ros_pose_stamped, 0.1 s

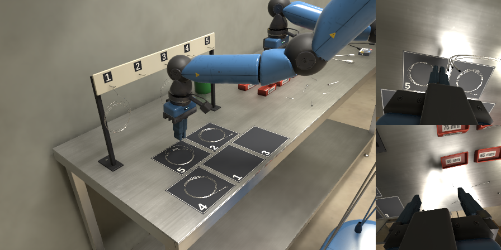R 530 -33 132, 0 0 -100, 0 -100 0, 94. L 608 415 46, 14 -1 -99, -3 -100 0, 5. Base. Camera 2 996 553, 61 -62 -49, -74 -67 -7
right_pose: {position: {x: 0.5296, y: -0.0331, z: 0.1321}, orientation: {x: 1.000, y: 0.000, z: 0.000, w: 0.000}}
right_gripper: {position: 0.0940}
left_pose: {position: {x: 0.6076, y: 0.4147, z: 0.0461}, orientation: {x: 0.998, y: -0.013, z: 0.069, w: 0.003}}
left_gripper: {position: 0.0047}
base: {forward: 0.0000, left: 0.0000, turn_left: 0.000}

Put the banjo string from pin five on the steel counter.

right_pose: {position: {x: 0.5294, y: -0.0330, z: 0.1322}, orientation: {x: 1.000, y: 0.000, z: 0.000, w: 0.000}}
left_pose: {position: {x: 0.6100, y: 0.4128, z: 0.0306}, orientation: {x: 0.997, y: -0.013, z: 0.071, w: 0.003}}
left_gripper: {position: 0.0067}
base: {forward: 0.0001, left: 0.0002, turn_left: 0.000}
